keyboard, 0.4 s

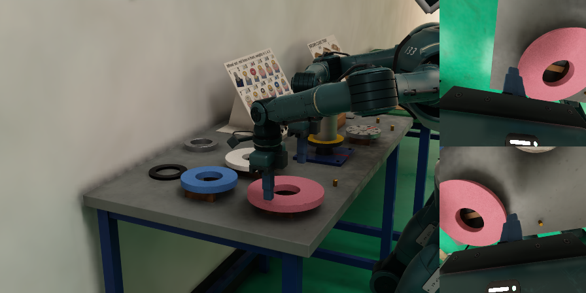R 213 525 1469, -3 100 -4, 49 5 87, 0. L 104 539 1256, 2 100 2, 48 -3 88, 0. Base. Camera 620, -1 31 95, 100 3 0

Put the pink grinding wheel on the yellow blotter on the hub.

R> a2 f17 s5 l1 L> f4 s1
